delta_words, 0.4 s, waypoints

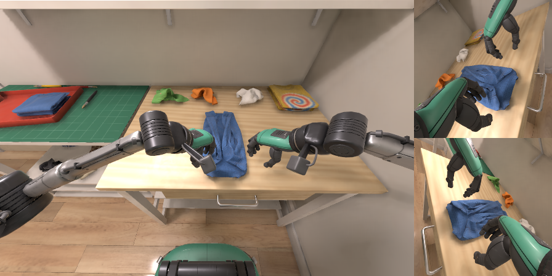R 167 373 242, -1 100 1, -62 -2 79, 39, tips 15 20 124, 21 74 126, 4 74 125, -13 74 122, -28 76 109. L -13 373 242, 0 100 1, -62 1 -79, 39, tips 15 -19 124, 21 -74 125, 4 -74 125, -13 -74 122, -27 -76 109. Base. Head 0 38. Camera 455, 0 75 66, 100 0 0

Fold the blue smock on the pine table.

R left 1 down 2 away 4 tipaway 0 open 1t500500500i500499500m500500500r500500500l500500500 L left 1 down 2 away 4 tipaway 0 open 1t500500500i500500500m500500500r500500500l500501500 B495499500
